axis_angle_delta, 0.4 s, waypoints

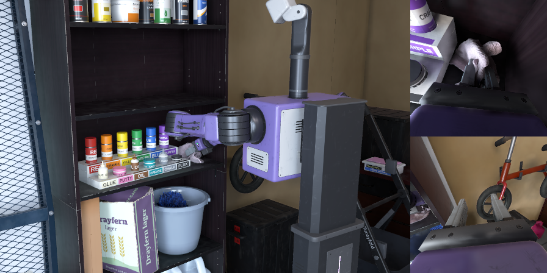R 462 -209 953, 99 -17 0, -17 -99 0, 55. L 678 44 901, 82 23 -53, 27 -96 0, 20. Base. Camera -1060 1059 1422, 83 -52 -22, -53 -85 0

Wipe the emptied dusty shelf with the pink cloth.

right position: 0.0 0.0 0.0
left position: 0.0 0.0 0.1; rotation: 0.07 0.01 -1.00 0.5; gripper: 5.6
base: 0.0 0.0 0.0
